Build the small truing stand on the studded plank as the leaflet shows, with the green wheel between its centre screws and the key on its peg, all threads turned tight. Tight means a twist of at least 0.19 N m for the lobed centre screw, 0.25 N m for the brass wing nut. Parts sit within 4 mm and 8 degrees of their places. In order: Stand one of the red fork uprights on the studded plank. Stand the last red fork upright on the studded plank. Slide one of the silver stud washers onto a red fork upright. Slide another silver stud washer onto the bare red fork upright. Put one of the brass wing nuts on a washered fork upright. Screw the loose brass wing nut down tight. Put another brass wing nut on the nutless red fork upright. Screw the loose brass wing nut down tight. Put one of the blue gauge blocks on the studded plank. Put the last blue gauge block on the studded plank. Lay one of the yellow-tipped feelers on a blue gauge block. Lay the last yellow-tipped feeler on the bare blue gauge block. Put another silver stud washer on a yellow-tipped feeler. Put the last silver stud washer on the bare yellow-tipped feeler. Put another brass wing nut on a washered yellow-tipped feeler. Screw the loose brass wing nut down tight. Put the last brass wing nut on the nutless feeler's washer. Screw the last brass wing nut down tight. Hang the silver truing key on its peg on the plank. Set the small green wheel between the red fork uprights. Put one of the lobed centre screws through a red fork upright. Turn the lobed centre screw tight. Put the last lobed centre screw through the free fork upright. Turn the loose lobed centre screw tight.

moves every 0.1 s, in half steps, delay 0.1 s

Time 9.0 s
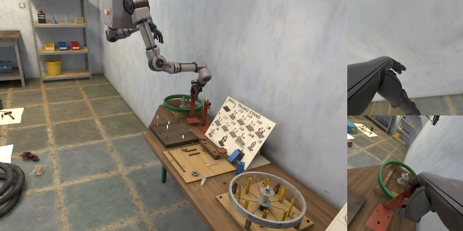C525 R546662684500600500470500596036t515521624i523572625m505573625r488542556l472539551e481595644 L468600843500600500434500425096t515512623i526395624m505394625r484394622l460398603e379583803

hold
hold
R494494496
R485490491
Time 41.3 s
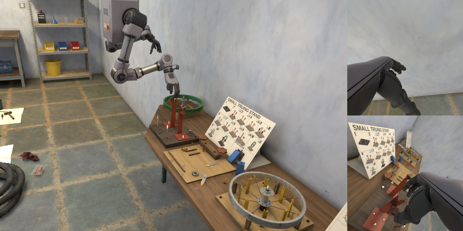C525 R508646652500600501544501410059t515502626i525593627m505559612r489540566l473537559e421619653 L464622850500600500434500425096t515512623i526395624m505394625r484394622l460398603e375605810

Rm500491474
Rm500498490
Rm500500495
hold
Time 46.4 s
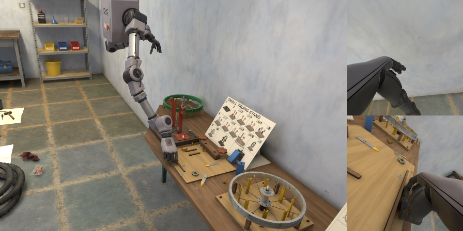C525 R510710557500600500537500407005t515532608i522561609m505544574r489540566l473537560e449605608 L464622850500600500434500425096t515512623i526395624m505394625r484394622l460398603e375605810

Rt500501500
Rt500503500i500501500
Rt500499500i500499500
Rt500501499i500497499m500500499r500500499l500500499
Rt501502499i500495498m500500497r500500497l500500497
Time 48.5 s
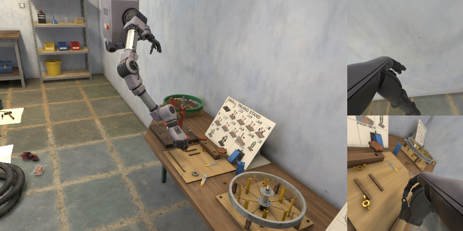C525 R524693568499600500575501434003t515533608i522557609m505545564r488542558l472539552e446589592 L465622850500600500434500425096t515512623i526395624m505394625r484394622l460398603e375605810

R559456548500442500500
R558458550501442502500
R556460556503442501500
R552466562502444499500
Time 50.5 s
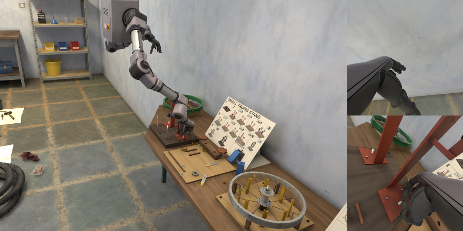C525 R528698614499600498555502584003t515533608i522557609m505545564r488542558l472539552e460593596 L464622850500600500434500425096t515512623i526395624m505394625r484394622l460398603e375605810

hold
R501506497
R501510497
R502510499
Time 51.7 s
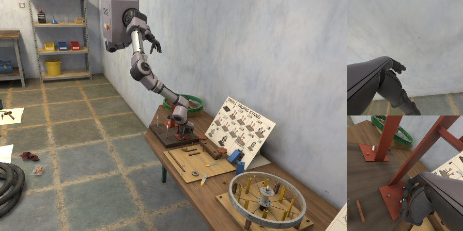C525 R528702613499600498555502584003t515533608i522557609m505545564r488542558l472539552e461595599 L464622850500600500434500425096t515512623i526395624m505394625r484394622l460398603e375605810

hold
Rt502506497i499495498
R502506499t502509496i499492496
R502512499t502508497i499493497r500501499
R500510500t500502499i500497498r500500499
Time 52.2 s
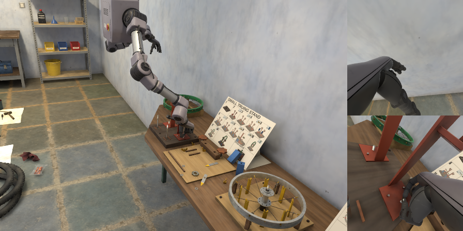C525 R528702613499600498555502584003t515533608i522557610m505545564r488542558l472539552e461596599 L464622850500600500434500425096t515512623i526395624m505394625r484394622l460398603e375605810

R500504500t500499500i500500499r500499500
Ri500501499r500499501
Rt500498500
Rt500498500i500503500m500500501r500500501l500500501
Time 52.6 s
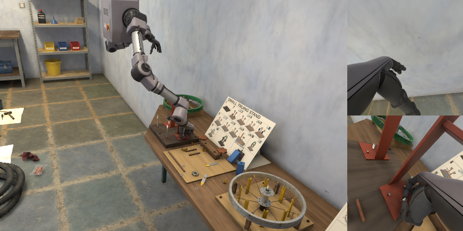C525 R528703613499600498555502584004t515533608i522557609m505545564r488541558l472539552e462597601 L464622850500600500434500425096t515512623i526395624m505394625r484394622l460398603e375605810

Rt500495500i501507500m500499505r500499504l500499504
Rt500496500m500499507r500499506l500499505
Rt500498500m500499507r500499506l500499504
Ri500501501m500500505r500500504l500499503
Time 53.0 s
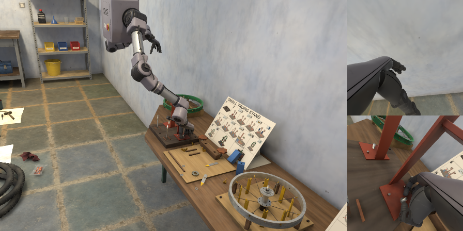C525 R528703613499600498555502584010t515529608i522563609m505544568r489540561l473538556e462597601 L464622850500600500434500425096t515512623i526395624m505394625r484394622l460398603e375605810

R500498500m500500503
R500490500m500500502r500500501l500500502
R500480500r500500501
R500472500
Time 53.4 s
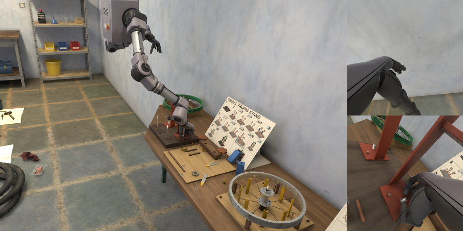C525 R528702613499600498555502584011t515528608i522564610m505543574r489540565l473538559e461595599 L464622850500600500434500425096t515512623i526395624m505394625r484394622l460398603e375605810

R500470500
R500480500
R500492500
hold
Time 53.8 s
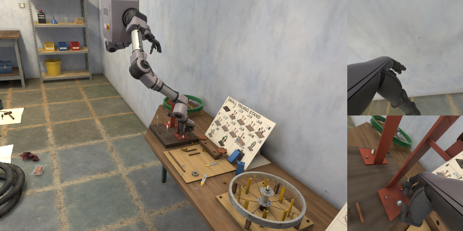C525 R528697613499600498555503584011t515528608i522564610m505543574r489540566l473538560e460591595 L465622850500600500434500425096t515512623i526395624m505394625r484394622l460398603e375605810

hold
hold
Lm500507500r500502500
Lm500533494r502520501l502508504
Lm500555473r504552487l508536505
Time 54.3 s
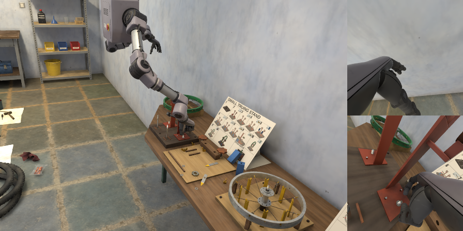C525 R528697613499600498555502584011t515528608i522564610m505543574r489540566l473538560e460591595 L464622850500600500434500425096t515512623i526395624m505405625r484399622l461399604e375605810

Li500501500m500551457r505562457l512560485
Lm500528460r503542447l510553458
Lm500509478r500514460l505527455
Lm500502492l501505473
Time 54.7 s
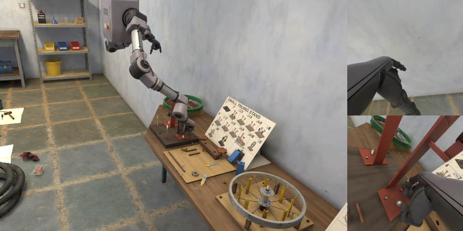C525 R528697613499600498555502584011t515528608i522564610m505543574r489540566l473538560e460591595 L464622850500600500434500425072t515512623i526396625m505455582r489460576l473462578e375605810

Lm500501495r500500495l500499490
R504498498500502500500 Lm500500496r500500498l500500496
R526484495500508500500 Ll500500497
R552468494500516500500
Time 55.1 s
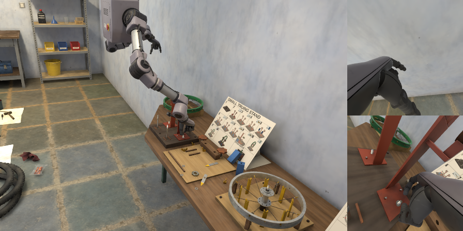C525 R530696613499600498557502582011t515528608i522564610m505543574r489540566l473538560e461591595 L464622850500600500434500425071t515512623i526396624m505457575r489460566l473463560e375605810

R569446512500524500500
R572430537500528500500
R565424556499530498500
R563420566501532497500
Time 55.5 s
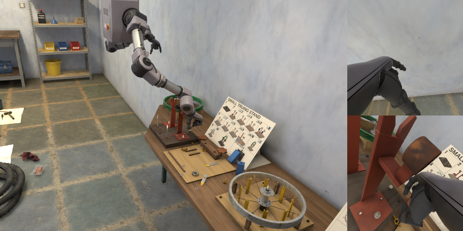C525 R544683619498600498571503571011t515528608i522564610m505543574r489540566l473538560e464587593 L464622850500600500434500425071t515512623i526396624m505456574r489460566l473463560e375605810

R557420571501532497500
R555420572502530499500
R549416572502532499500
R541414569501532497500
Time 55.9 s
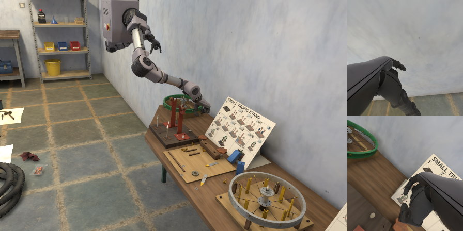C525 R554669631498600499583502556011t515528608i522564610m505543574r489540566l473538560e464588593 L464622850500600500434500425071t515512623i526396624m505456574r489460566l473463560e375605810

R531410567499532498500
R525406568500530500500
R515404566500530500500
R505400564502530499500
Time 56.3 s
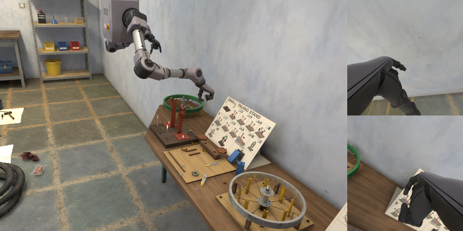C525 R560650645499600499593501537011t515528608i522564610m505543574r489540566l473538560e466590596 L464622850500600500434500425071t515512623i526396624m505456574r489460566l473463559e375605810

R495400562502530499500
R493400561500530500500
R492410554500528500500
R494428545500522500500
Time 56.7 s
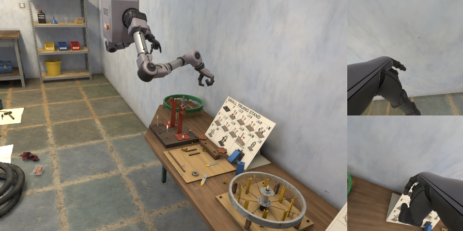C525 R559627659500600500599500513011t515528608i522564610m505543574r489540566l473538560e471600607 L464622850500600500434500425071t515512623i526396624m505456574r489460566l473463559e375605810

R496458524
hold
R498500501
hold
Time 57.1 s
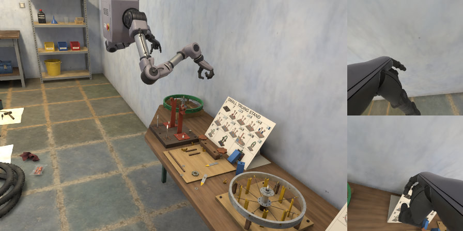C525 R559622662500600500600500508011t515528608i522564610m505543574r489540566l473538560e473605614 L464622850500600500434500425071t515512623i526396624m505456574r489460566l473463559e375605810

hold
B500499500
B500496498
B499491494
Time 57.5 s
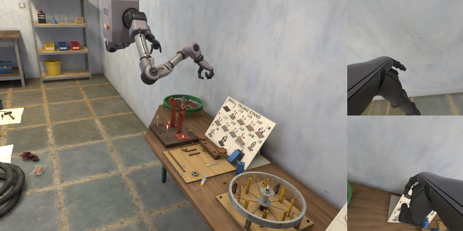C525 R559622662500600500600500509011t515528608i522564610m505543574r489540566l473538560e473605614 L465622850500600500434500425071t515512623i526396624m505456574r489460566l473463559e375605810

B499484488
R501500497 B498477483
B497470479
B496464474
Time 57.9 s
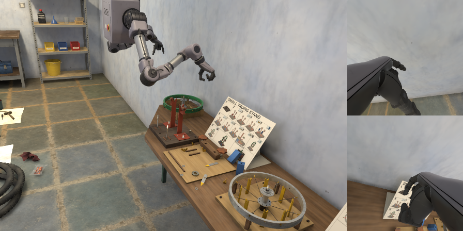C525 R560622651500600500600500505011t515528608i522564610m505543574r489540566l473538560e473605607 L472622841500600500431500427071t515512623i526396624m505456574r489460566l473463559e380605805

B495458469
B495452465
B494447462
B493443459
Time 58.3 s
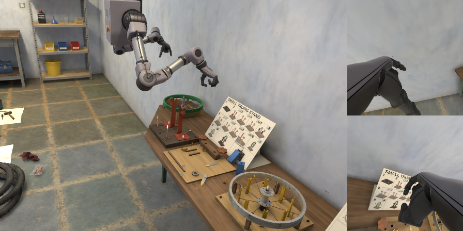C525 R560622616500600500600500495011t515528608i522564610m505543574r489540566l473538560e468605580 L493622815500600500424500435071t515512623i526396624m505456574r489460566l473463559e399605787

B492438455
B492434451
B492431449
B491429448
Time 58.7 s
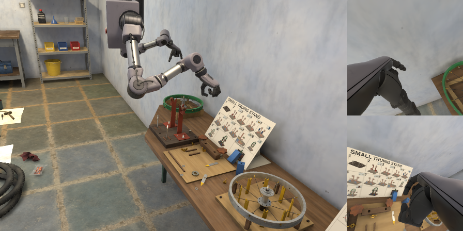C525 R556622577500600500599500483011t515528608i522564610m505543574r489540566l473538560e462605557 L513622783500600500417500444071t515512623i526396624m505456574r489460566l473463559e413605770

B491426447
B490423444
B490423444
B489423444
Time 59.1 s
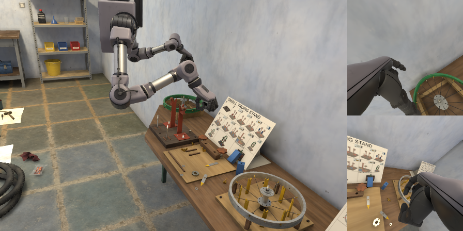C525 R544622528500600500595500468011t515528608i522564610m505543574r489540566l473538560e448605522 L533622737500600500409500457071t515512623i526396624m505456574r489460566l473463559e432605740

B490423444
B490423444
B490424445
B491428448
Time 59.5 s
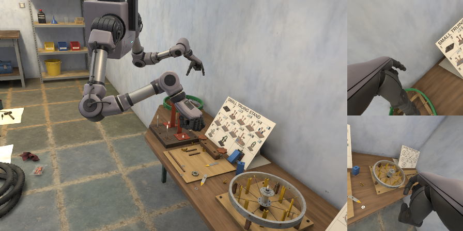C525 R523621479500600500588500453011t515528608i522564610m505543574r489540566l473538560e427605488 L545622687500600500404500472071t515512623i526396624m505456574r489460566l473463559e447605706

B491430448
B492434451
B492437454
B493440457
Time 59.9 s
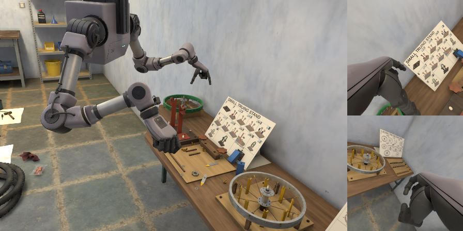C525 R495622435500600500580500440011t515528608i522564610m505543574r489540566l473538560e399605456 L550622637500600500401500488071t515512623i526396624m505456574r489460566l473463559e457605667

B493444460
B495451464
B495457468
B496463473
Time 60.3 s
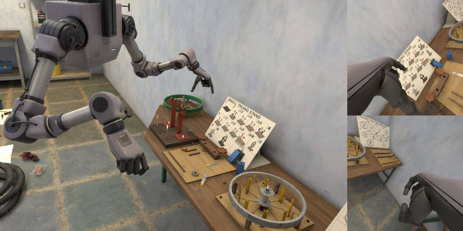C525 R472622407500600500573500432011t515528608i522564610m505543574r489540566l473538560e379605439 L549622603500600500400500499071t515512623i526396624m505456574r489460566l473463559e459605642

B497469477
B498475482
B498481487
B499488492
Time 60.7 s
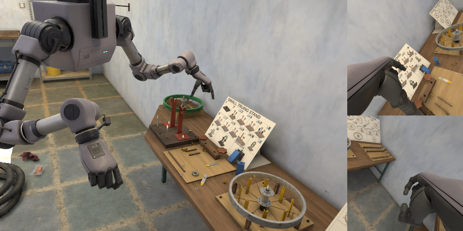C525 R460622395500600500569500428011t515528608i522564610m505543574r489540566l473538560e368605431 L547622586500600500400500504071t515512623i526396624m505456574r489460566l473463559e459605630

hold
hold
hold
hold
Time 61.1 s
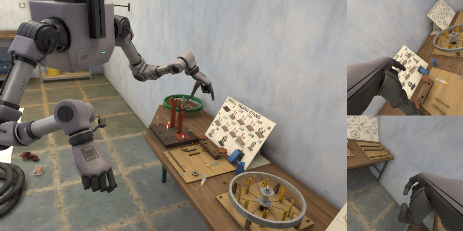C525 R458622393500600500569500427011t515528608i522564610m505543574r489540566l473538560e367605430 L546622584500600500400500505071t515512623i526396624m505456574r489460566l473463559e459605629

hold
hold
L497518493500506500500t500498500i499506501
L492540482500514500500t500495501i499509501
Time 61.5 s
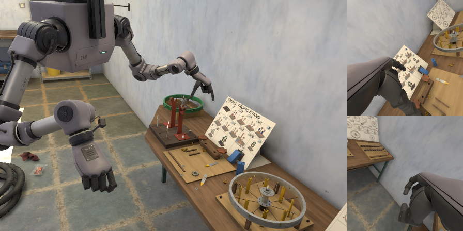C525 R458622393500600500569500427011t515528608i522564610m505543574r489540566l473538560e367605430 L546623583500600500400500506070t515512623i526397625m505456574r489460566l473463559e459606628

L486560474500520500500t500492501i499511501
L483570468500524500500t500491501i499511499
L482576466500526500500t500490501i499511494
L484580465500526500500t500490496i499511489
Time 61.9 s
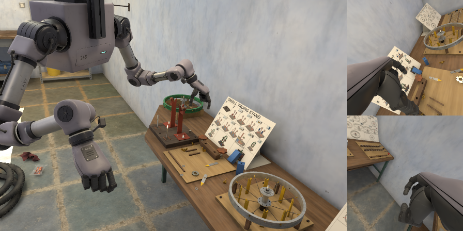C525 R458622393500600500569500427011t515528608i522564610m505543574r489540566l473538560e367605430 L543636577500600500402500522052t515501624i524413624m505456574r489460566l473463559e451613620

L484580465500526500500t500489491i499509486
L484578465499526498500t500489487i499509490
L482580464499528498500t500490487i499509495
L482578466500526500500t500490492i499510499
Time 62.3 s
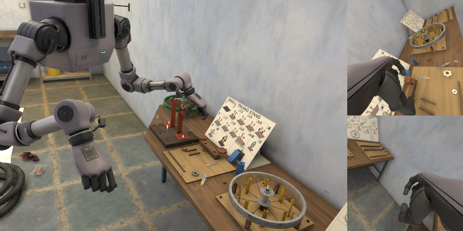C525 R458622393500600500569500427011t515528608i522564610m505543574r489540566l473538560e367605430 L540653570501600500408500540031t515487612i523426610m505456574r489460566l473463559e444618611

L482580464500526500500t500490496i499505499
L484576465500526500500t500490499i499505500
L482578464500528500500t500495500
L484578465498526501500
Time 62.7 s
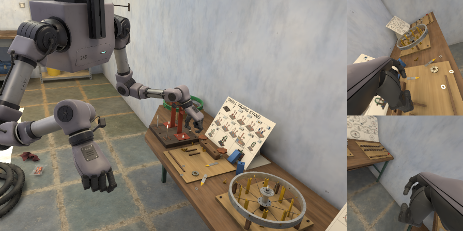C525 R458622393500600500569500427011t515528608i522564610m505543574r489540566l473538560e367605430 L536669563500600501418500557016t515475608i523433610m505456574r489460566l473463559e440621602

L483580464498526501500
L484578465500526500500t500499500
L482578464500528500500t500498500
L482578466500528500500t500501500i500501500
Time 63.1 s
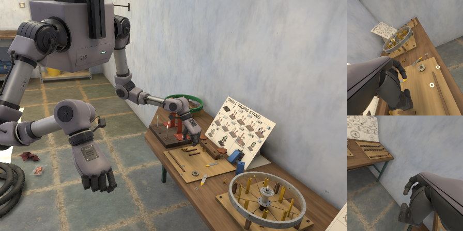C525 R458622393500600500569500427011t515528608i522564610m505543574r489540566l473538560e367605430 L533683557500600500428500570015t515475609i523434610m505456574r489460566l473463559e440622597

L484576465499526498500t500499499i500503499m500500499r500500499
L485574467499524498500t500499500i500500499m500500499r500500499
L487564471500522500500i500499500m500500501r500501500
L490548478500518500500m500500501r500500501
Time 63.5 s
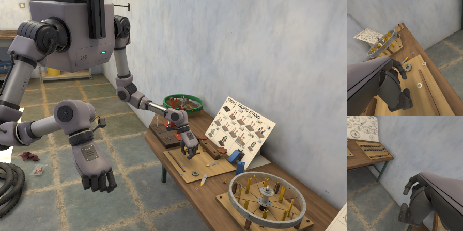C525 R458622393500600500569500427011t515528608i522564610m505543574r489540566l473538560e367605430 L530699550500600500442500582013t516474608i523435609m505456574r489460566l473463559e444623589

L494528487
hold
hold
hold
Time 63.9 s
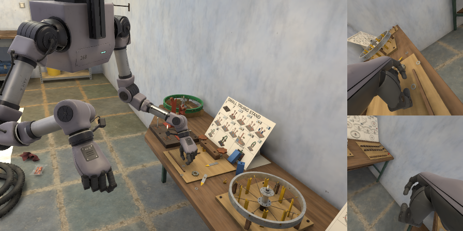C525 R458622393500600500569500427011t515528608i522564610m505543574r489540566l473538560e367605430 L529704547500600500447500585013t516473609i523434610m505456575r489460567l473463559e446623586

L500500500
hold
L495510498
L489524496
L487534495
L494530496
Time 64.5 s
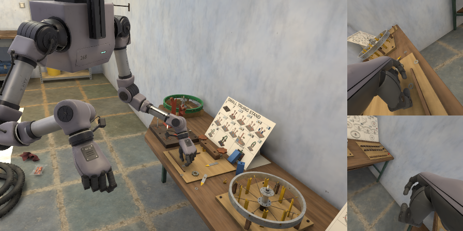C525 R458622393500600500569500427011t515528608i522564610m505543574r489540566l473538560e367605430 L528707547500600500447500585013t516473609i523434610m505456575r489460567l473463559e446623586

L499520498
L502510499
L500506500
hold
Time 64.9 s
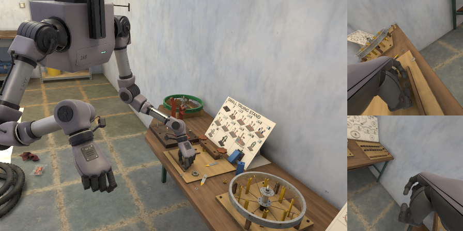C525 R458622393500600500569500427011t515528608i522564610m505543574r489540566l473538560e367605430 L527710547500600500447500585013t516473608i523434609m505456575r489460567l473463559e448623584

hold
Lt500498500i500502500
Lt500495500i500505500
hold
Li500505500
Li500505500
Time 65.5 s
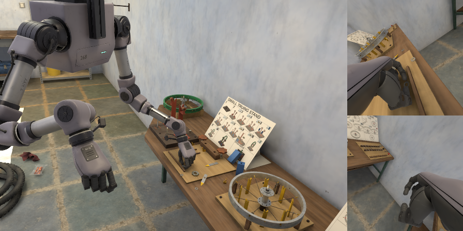C525 R458622393500600500569500427011t515528608i522564610m505543574r489540566l473538560e367605430 L527711547500600500447500585006t516469608i522439609m505456575r489460567l473463559e448623584

Lt500499500i500505500
Lt500498500
Lt500497500
Lt500501500r500500499
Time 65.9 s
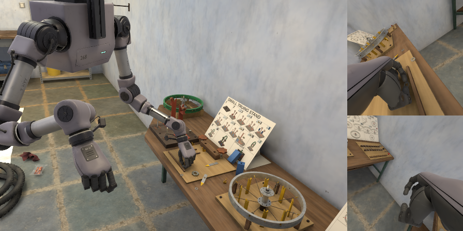C525 R458622393500600500569500427011t515528608i522564610m505543574r489540566l473538560e367605430 L527711547500600500447500585003t516468608i522443609m505456575r489460567l473463559e448623584

Lt500498499i500503499m500500498r500500498l500499499
Lt500497499i500504498m500500497r500500497l500500497
L498494501t500496499m500500497r500500497
L498484501i500504498m500500497r500500497l500500497
L500470500m500500497r500500497l500500498
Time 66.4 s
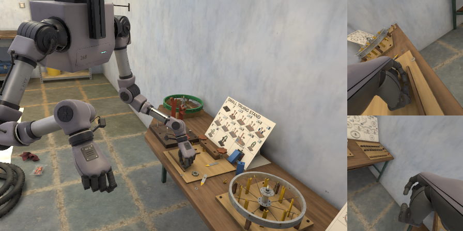C525 R458622393500600500569500427011t515528608i522564610m505543574r489540566l473538560e367605430 L527710547500600500447500585003t515468608i522444609m505456572r489460563l473463557e447623584

L502460499t501495498i500505498m500500497r500500497l500500498
L500472500m500500497r500500497l500500498
hold
L500500500m500500497r500499498l500499498
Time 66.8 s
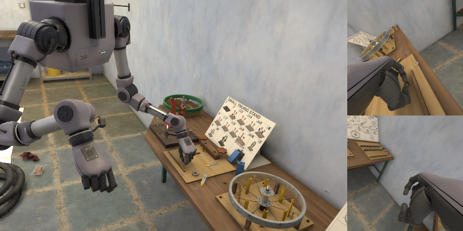C525 R458622393500600500569500427011t515528608i522564610m505543574r489540566l473538560e367605430 L527704547500600500447500585003t515468608i522444610m505456568r489460560l473463554e445623586

hold
L499496503
L489478518500490500500m500499498r500499499l500499499
L478458539501476502500
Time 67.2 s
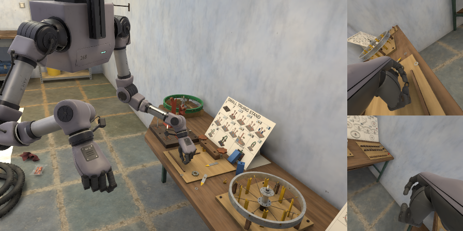C525 R458622393500600500569500427011t515528608i522564610m505543574r489540566l473538560e367605430 L527703547500600500447500585003t515468608i522444610m505456565r488459558l473462553e443623587

L463440559501464502500
L459430569500456500500
L456422573500454500500
L456424573500454500500
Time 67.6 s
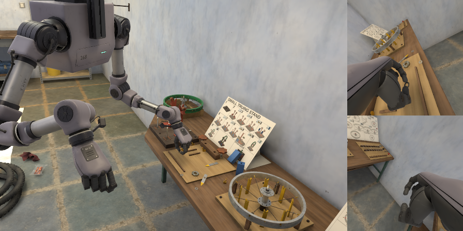C525 R458622393500600500569500427011t515528608i522564610m505543574r489540566l473538560e367605430 L520691559500600500427500568003t515468608i522444610m505455564r488458557l473461552e426621599

L458424576500454500500
L456432582501454502500
L458444590501454502500
L457454599503452501500
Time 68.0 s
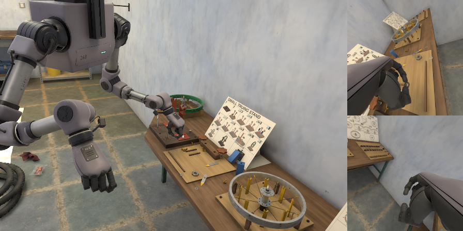C525 R458622393500600500569500427011t515528608i522564610m505543574r489540566l473538560e367605430 L511676575499600500409499541003t515468608i522444610m505455564r488458557l473461552e413614615

L460468604503452501500
L463480607500454500500
L465494611500454500500
L466504612500454500500
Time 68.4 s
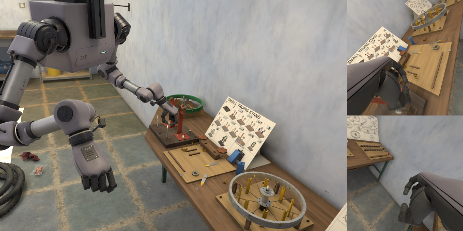C525 R458622393500600500569500427011t515528608i522564610m505543574r489540566l473538560e367605430 L504670593498600500401498513003t515468608i522444610m505455564r488458557l473461552e409603631

L468510612502452499500
L468512613502452499500
L469512611501452502500
L469512611501454502500
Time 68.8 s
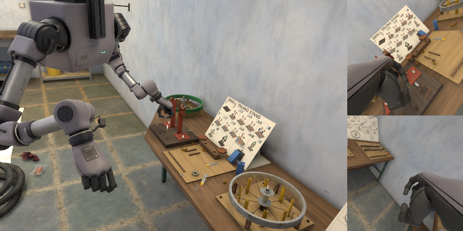C525 R458622393500600500569500427011t515528608i522564610m505543574r489540566l473538560e367605430 L496672619498600500403498477003t515468608i522444610m505455564r488458557l473461552e413581652

L471512610500454500500
L471516610500454500500
L476522610500454500500
L484532609500456500500
